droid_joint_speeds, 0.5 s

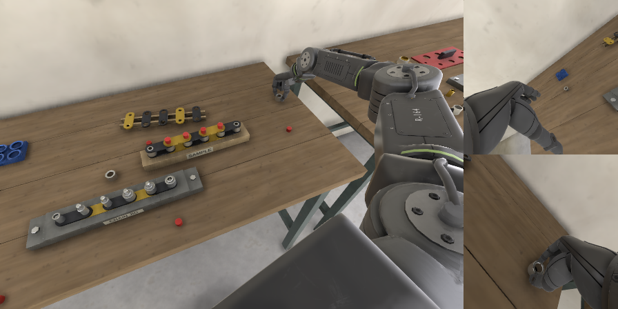R joints 77 64 -96 51 110 -37 -22, 590 -555 16, 0 0 -100, 100 0 0, 11, tips 13 23 104, 13 56 105, 5 36 60, -8 34 53, -18 33 48. L joints 145 81 -120 107 89 -78 25, 476 400 302, 0 0 -100, -100 0 0, 81, tips 13 10 103, 18 -89 104, 3 -90 105, -11 -90 102, -24 -88 86. Torso joints 676. Base. Head -33 51. Camera 117 -42 520, 52 -34 -78, -54 -84 0

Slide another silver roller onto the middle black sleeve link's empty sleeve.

[0.45, 0.23, -0.23, 0.65, -0.42, -0.14, 0.55, 1.00, -0.001, 0.003, 0.001, 0.001, -0.002, 0.001, 0.000, 0.000, -0.007, 0.000, 0.001, -0.006, 0.001, 0.002, -0.006, 0.00, 0.00, 0.00, 0.00, 0.00, 0.00, 0.00, 0.00, 0.000, 0.000, 0.000, 0.000, 0.000, 0.000, 0.000, 0.000, 0.000, 0.000, 0.000, 0.000, 0.000, 0.000, 0.000, 0.002, 0.000, 0.000, 0.000, 0.00, 0.00]
